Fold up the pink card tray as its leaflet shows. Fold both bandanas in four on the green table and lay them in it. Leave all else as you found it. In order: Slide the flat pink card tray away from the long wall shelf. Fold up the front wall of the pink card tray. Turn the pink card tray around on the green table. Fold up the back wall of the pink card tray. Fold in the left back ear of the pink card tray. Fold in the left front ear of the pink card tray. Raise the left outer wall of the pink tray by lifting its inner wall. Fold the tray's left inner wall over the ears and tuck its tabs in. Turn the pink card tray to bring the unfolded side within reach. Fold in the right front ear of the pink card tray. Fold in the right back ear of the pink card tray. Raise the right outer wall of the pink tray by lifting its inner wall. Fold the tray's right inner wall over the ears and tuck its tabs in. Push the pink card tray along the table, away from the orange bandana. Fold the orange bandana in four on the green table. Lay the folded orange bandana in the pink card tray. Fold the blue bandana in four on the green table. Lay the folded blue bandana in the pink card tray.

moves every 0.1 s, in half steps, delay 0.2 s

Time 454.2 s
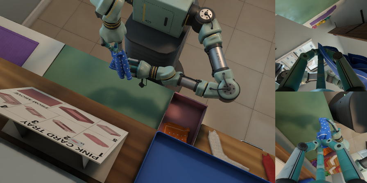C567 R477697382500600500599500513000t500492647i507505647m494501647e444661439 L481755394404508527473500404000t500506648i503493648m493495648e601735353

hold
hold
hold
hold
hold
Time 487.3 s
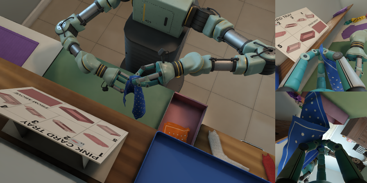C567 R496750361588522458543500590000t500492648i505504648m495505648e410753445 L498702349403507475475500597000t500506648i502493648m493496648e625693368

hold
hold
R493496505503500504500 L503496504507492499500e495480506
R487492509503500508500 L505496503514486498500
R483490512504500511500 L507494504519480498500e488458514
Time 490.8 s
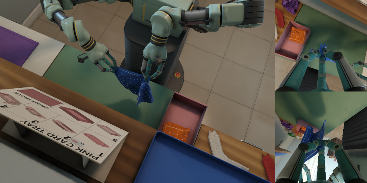C567 R473735380556579474543500590000t500492648i505504648m495505648e403710452 L512713358483582446417458463000t500507649i499493646m491499647e592651388

R510488543507500513500 L521522542526472497500
R510490543506500514500 L521522542526472497500i474523472
R512490544506500514500 L521522544526474497500e488504496
R512490547507500513500 L521522547526474497500e491510487
R515488546507500513500 L521524547524474496500e493510487
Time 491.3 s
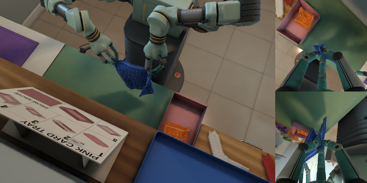C567 R474734390547585478543500590000t500492648i504505648m495504648e403703454 L516719367495592461428470438000t500507649i496493645m490501647e589650389

R515490546505500512500 L521524547524474496500e493506492
R516490544505498512500 L520524546523474498500e495508488
R515492546505500512500 L520522546523476498500e499514479
R516492544505500512500 L520522546521476497500e499514479
R517494542506500510500 L520522546521478497500e500510487
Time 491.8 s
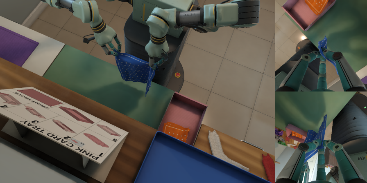C567 R477732400539590482543500590000t500492648i504505648m495504648e404698457 L521725378503598479442485420000t500507649i496494645m490501647e588651388

R518492540506500510500 L519522543519478498500i477522474
R518496540504500509500 L520518541516484499500
R518498540 L520514541512488499500i482522477m538512471e506510487
R519504538 L519510538t500484487i490522484m529501479e506514483
R516504535 L518510536m529501480
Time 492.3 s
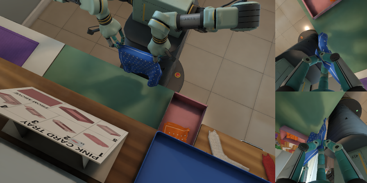C567 R480731410531594485543500590000t500492648i504505648m495504648e406692457 L525730388506600495455498411009t500493642i483493638m495513641e589653385

R516506530 L515508532t500485488
R514506530 L514506530m530501479
R515506528 L513504527t500488490m531501478
R514506525 L513504522
R513504520 L513504520
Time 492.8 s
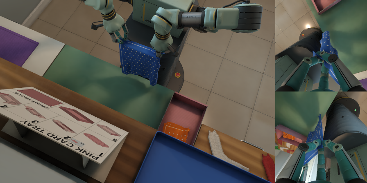C567 R483733417531594485543500590000t500492648i504505648m495504648e405692459 L528733396506600496457500410014t500489641i481493637m494513642e590654384

R510504516 L510504516
R507502513 L507504513
R504502509 L504502509
hold
hold
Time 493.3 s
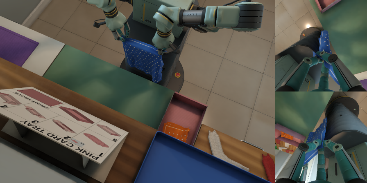C567 R485734421531594485543500590000t500492648i504505648m495504648e405692459 L530734399506600497457500410014t500490641i481493637m494513643e591653385

hold
Lt500487489
hold
hold
L504500502
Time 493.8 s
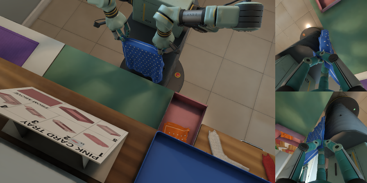C567 R485734421531594485543500590000t500492648i504505648m495504648e405692459 L530734400506600497457500410013t500490641i481493637m494514642e591653385

hold
hold
hold
hold
hold
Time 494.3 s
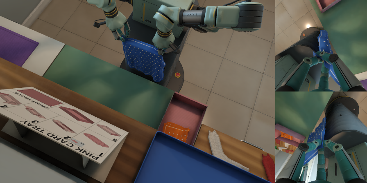C567 R485734421531594485543500590000t500492648i504505648m495504648e405692459 L530735400506600497457500410013t500490641i481493637m494514642e591653385

hold
hold
hold
hold
hold
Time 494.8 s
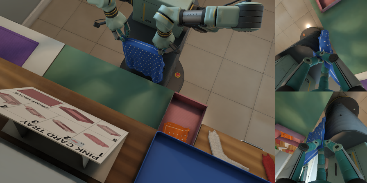C567 R485734421531594485543500590000t500492648i504505648m495504648e405692459 L530735400506600497457500410013t500490641i481493637m494514642e591653385

hold
hold
L502498501
hold
hold
